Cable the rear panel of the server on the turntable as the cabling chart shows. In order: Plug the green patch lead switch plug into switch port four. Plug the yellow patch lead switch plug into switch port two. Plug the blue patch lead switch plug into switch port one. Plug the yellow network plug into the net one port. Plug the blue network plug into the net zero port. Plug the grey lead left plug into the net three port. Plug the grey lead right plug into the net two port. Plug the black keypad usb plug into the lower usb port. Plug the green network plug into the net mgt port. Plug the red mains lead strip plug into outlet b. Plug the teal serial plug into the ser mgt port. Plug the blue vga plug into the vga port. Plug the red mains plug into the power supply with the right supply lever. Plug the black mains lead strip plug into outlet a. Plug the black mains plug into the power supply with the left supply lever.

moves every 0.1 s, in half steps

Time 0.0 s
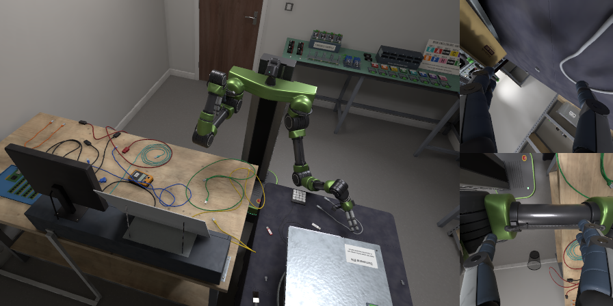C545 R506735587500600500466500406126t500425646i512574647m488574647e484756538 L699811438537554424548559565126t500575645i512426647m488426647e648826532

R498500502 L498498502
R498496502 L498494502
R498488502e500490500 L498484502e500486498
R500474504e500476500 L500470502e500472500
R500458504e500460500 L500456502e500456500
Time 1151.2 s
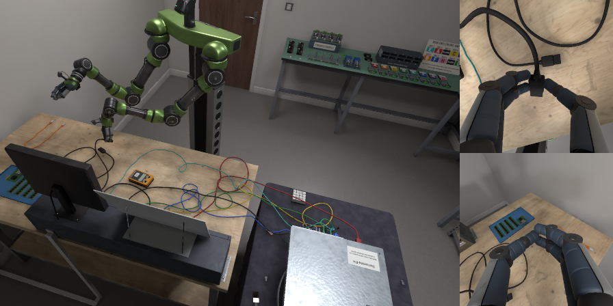C545 R278724566430550450442500581000t500496645i512505646m488504646e358761635 L335786553490590457437527572019t500519644i512482646m488483646e434754581

L498464432415568496500
Rt500502499 L497460440416568492500
L498458452418568486500
L495456462417568482500
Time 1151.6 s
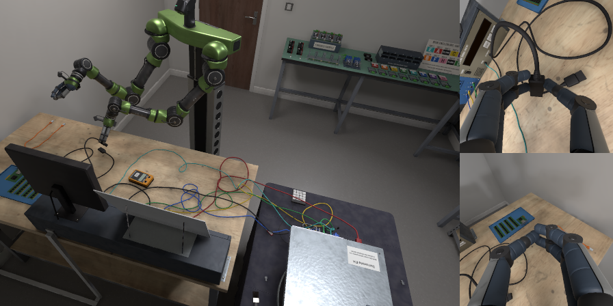C545 R278724566430550449442500581000t500496645i512505646m488504646e358761635 L334780542471564429466562570019t500519644i512482646m488483646e437758584

L497458474418568476500
L498460484420568470500
L501464494423568465500
L502468504425568461500
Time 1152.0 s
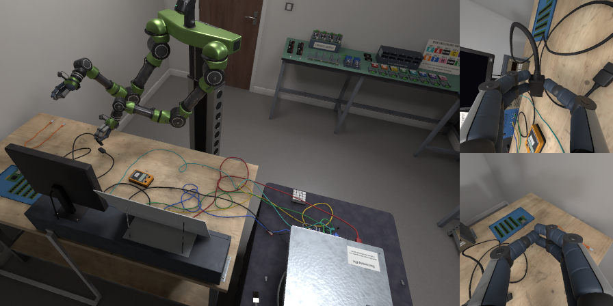C545 R278724566430550449442500581000t500496645i512505646m488504646e358761635 L333773539451538421500590543019t500519644i512482646m488483646e442761586

L505476511426566457500
L508482517427564451500
L515490522429562446500
L521498526430560442500
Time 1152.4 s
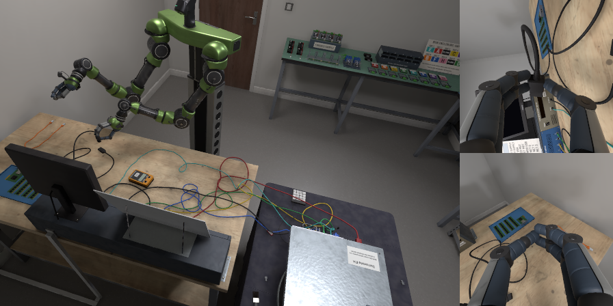C545 R278724566430550449442500581000t500496645i512505646m488504646e358761635 L333770542432524430534594500019t500519644i512482646m488483646e447765589

L530506529434558438500
Rt500501499 L538514530436556435500
L548520530437554431500
L560528529439550427500
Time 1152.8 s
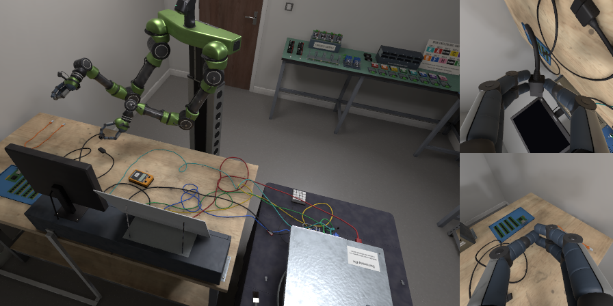C545 R278724566430550449442500581000t500496644i512505646m488504646e358761635 L339773547422528444557570456019t500519644i512482646m488483646e454769591

L580534526442548425500
L603538521447546426500
L635534499460536438500
L662526474475522457500
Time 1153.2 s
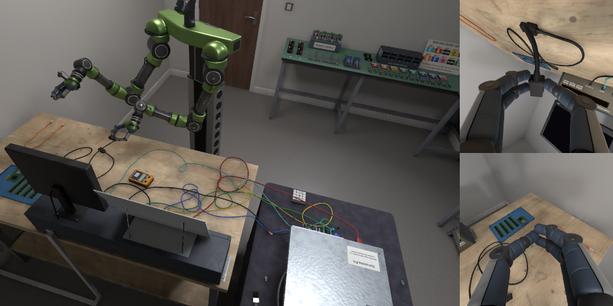C545 R277724566430550449442500581000t500496644i512505646m488504646e358761635 L352778550423542452562534430019t500519644i512482646m488483646e467774593

L676514444485508476500
L680504425490496487500
L678494411493488495500
L678486405496484497500
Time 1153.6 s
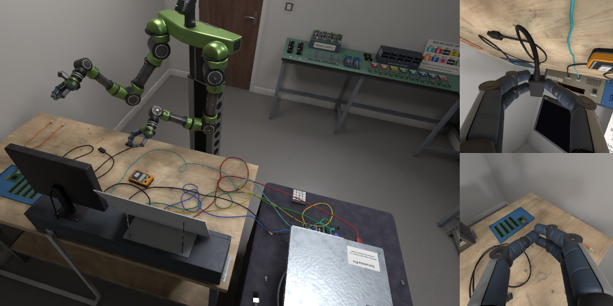C545 R278724566430550449442500581000t500496644i512505646m488504646e358761635 L383780538428548450565521427019t500519644i512482646m488483646e489778593

L675482402496480497500
L673480398496476497500
L664484389495474493500
L656492380496474486500
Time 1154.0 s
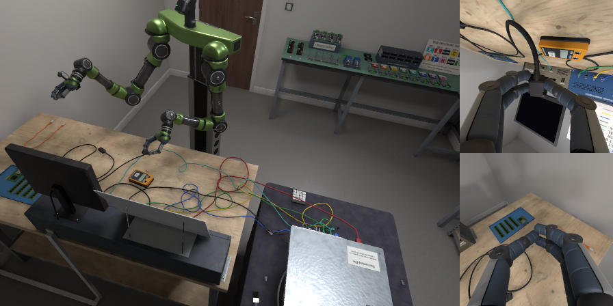C545 R278724566430550449442500581000t500496644i512505646m488504646e358761635 L409777521436549441573518434019t500519644i512482646m488483646e505777598

L653500372500474482500t500473487m500528486
L653506370504474479500
L658506376505474479500
L661504381505476479500
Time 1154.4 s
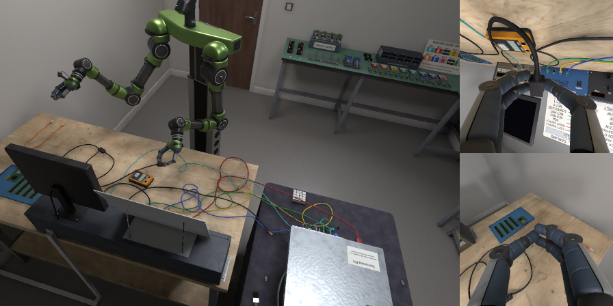C545 R278724566430550449442500581000t500496644i512505646m488504646e358761635 L433778501449556435583510445019t500519644i512482646m488483646e505777603

L665496387506476481500
Rt500502500 L666488395504478483500
L652482411502480486500
L626480430501484488500
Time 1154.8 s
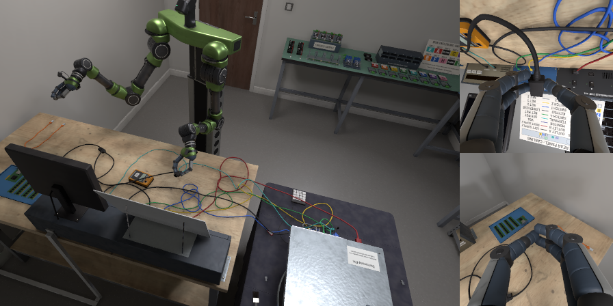C545 R278724566430550449442500581000t500496645i512505646m488504646e358761635 L458777485462562432589504454019t500519644i512482646m488483646e500778603

Rt500502499 L583484455
hold
L519494490
Lt500478491i500524489m500524488
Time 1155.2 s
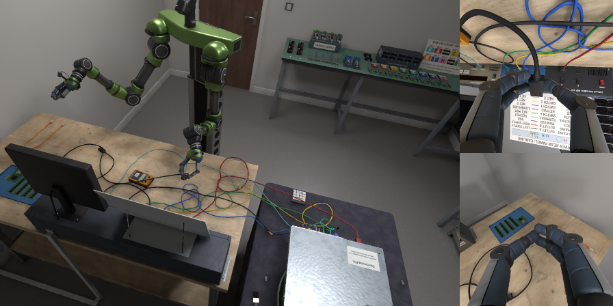C545 R278724566430550450442500581000t500496645i512505646m488504646e358761635 L466776481466563430590502457019t500519644i512482646m488483646e497778600

L504498500t500482494i500520492m500521491
hold
Lt500481493m500520491
hold
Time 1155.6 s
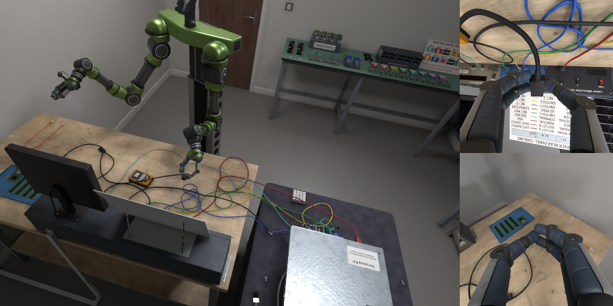C545 R278724566430550450442500581000t500496645i512505646m488504646e358761635 L466775481466563430590501457020t500521645i512483646m488484646e497778600

hold
L500500502
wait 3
Rt500501499 L511502476500502484500
L522506447502502469500
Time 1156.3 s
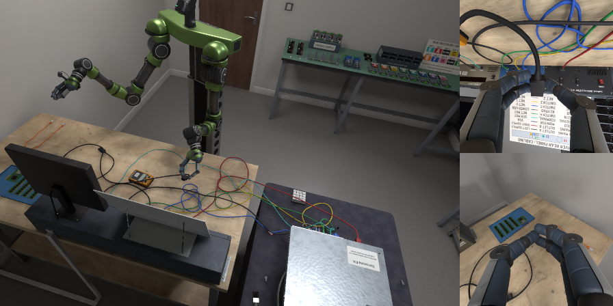C545 R278724566430550449442500581000t500496644i512505646m488504646e358761635 L467776480468564430590498457020t500521645i512483646m488484646e497778600

L539508409508498455500
L552512381516490450500
L560508368520480453500t500478491i500520491m500520491
L564506367526472463500t500475489i500522490m500522490
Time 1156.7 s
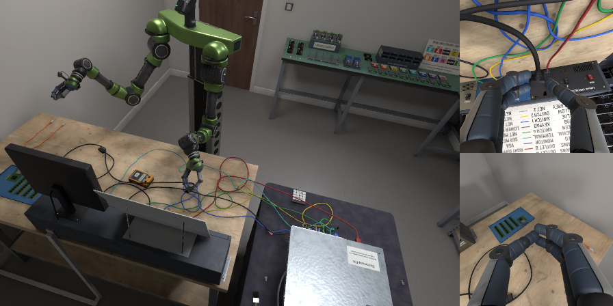C545 R278724566430550450442500581000t500496644i512505646m488504646e358761635 L475778462489575435589479461019t500521645i512483646m488484646e491777582

L567502373529466476500t500472487i500525488m500525488
L568500381535464486500t500470485i500526487m500526487
L569504389538468497500
L568512395545476507500t500471486
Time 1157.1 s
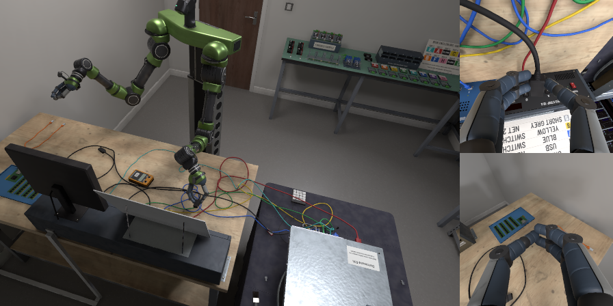C545 R278724566430550450442500581000t500496644i512505646m488504646e358761635 L485780443505587450594479473019t500520644i512483646m488484646e485770556

L565528407551494518500
L561544420552510526500
L544558434542518527500
L527566444527520523500
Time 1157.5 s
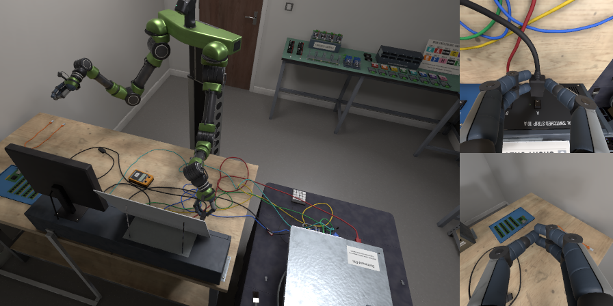C545 R278724566430550450442500581000t500496644i512505646m488504646e358761635 L494788430493596475594498467019t500520644i512483646m488484646e488757535

L510568452
L497564458
L492554465
L491540473
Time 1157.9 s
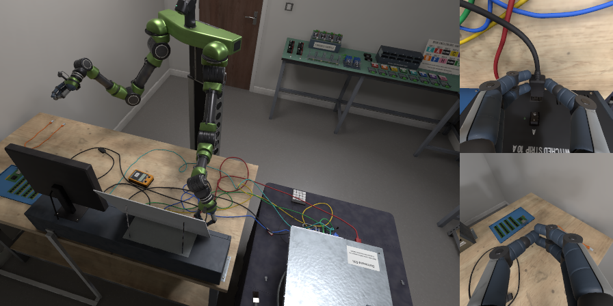C545 R278724566430550450442500581000t500496644i512505646m488504646e358761635 L494798423488597479593503463019t500520644i512483646m488484646e490751528

L494526485
hold
Rt500502500
hold
hold
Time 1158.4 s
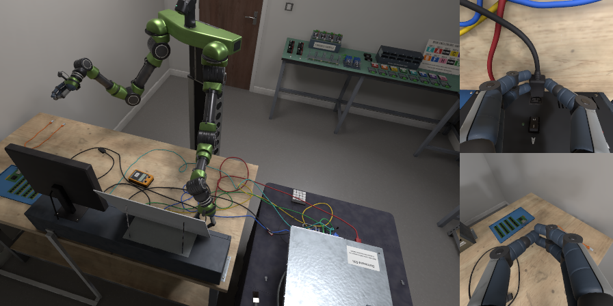C545 R278724566430550450442500581000t500496645i512505646m488504646e358761635 L493800422488597478593503463019t500520644i512483646m488484646e490750527

Rt500502499
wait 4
L500498498500502500500
L497498492502502500500
L497498488502502498500
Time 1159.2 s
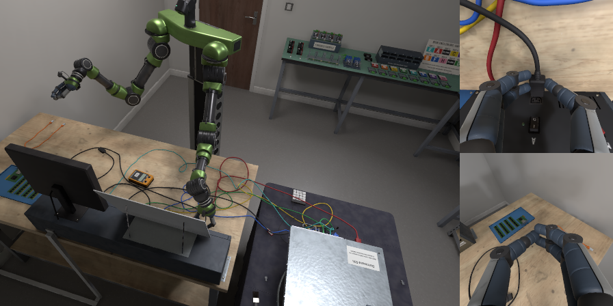C545 R278724566430550450442500581000t500496645i512505646m488504646e358761635 L493800421488597479593503462019t500520644i512483646m488484646e490749526

L494500487502502498500
L494498487
L495500489502502498500
L497498488502502498500
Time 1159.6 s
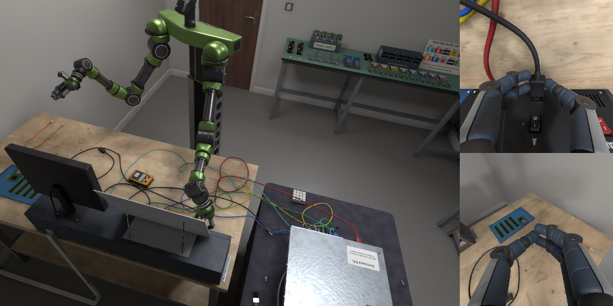C545 R278724566430550450442500581000t500496645i512505646m488504646e358761635 L492801418489597480592503461019t500520644i512483646m488484646e489746523

L497498488
L495500489502504498500
Rt500501499 L495498491
hold
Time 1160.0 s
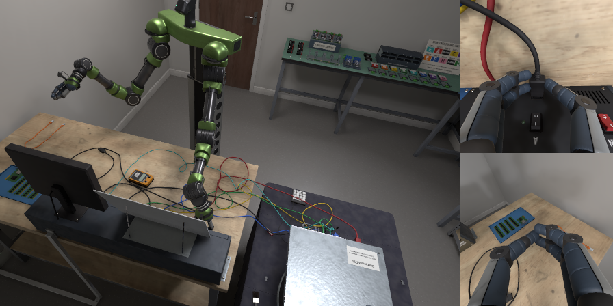C545 R278724566430550450442500581000t500496644i512505646m488504646e358761635 L491801416490598481592502460019t500520644i512483646m488484646e488743520

L500498498
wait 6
L500496504
hold
hold
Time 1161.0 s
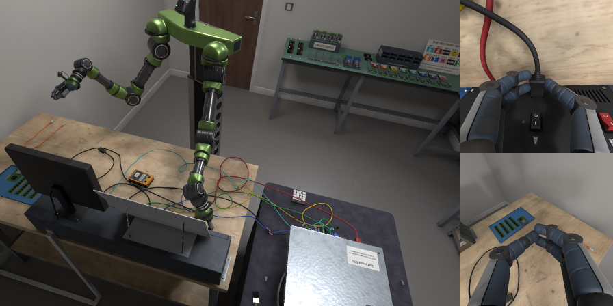C545 R278724566430550450442500581000t500496644i512505646m488504646e358761635 L491801416490598481592502460019t500520644i512483646m488484646e488742520

hold
L499496504500498498500
L497496504
L494498503
L496500499
